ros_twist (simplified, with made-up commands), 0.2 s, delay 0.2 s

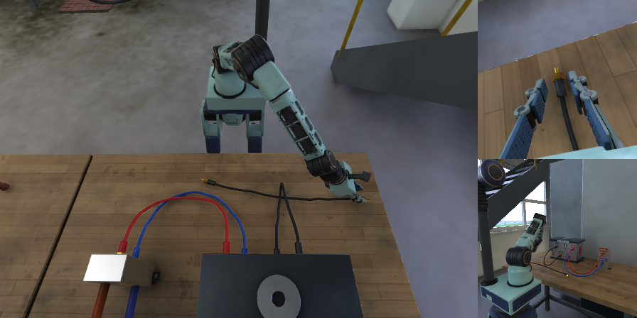R 521 490 66, 1 68 -74, 100 -2 -1, 36. Base. Camera 873 88 865, -53 -4 -85, -3 100 -3

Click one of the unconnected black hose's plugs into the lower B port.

twist: {linear: {x: 0.000, y: 0.019, z: -0.081}, angular: {x: -0.04, y: -0.02, z: -0.04}}
gripper: {position: 0.036}
cmd_vel: {linear: {x: 0.000, y: 0.000}, angular: {z: 0.00}}
